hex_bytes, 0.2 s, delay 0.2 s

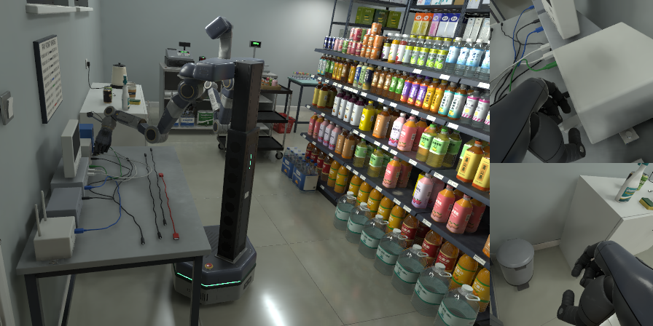R -319 594 2275, -16 94 -30, -88 0 47, 12, tips 18 28 106, 18 66 108, 7 43 74, -10 40 66, -22 40 60. L -709 710 1703, -35 93 -11, -28 1 96, 13, tips 17 -27 106, 17 -67 108, 6 -44 73, -10 -39 64, -22 -40 57. Base. Camera 752, 4 37 93, 99 -10 0

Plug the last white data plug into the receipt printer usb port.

800800800800800800E0C8008008008008008008008008008008008008008008007E98017DA800800800DC88008008008008008008008008008007F4809800800800800800800
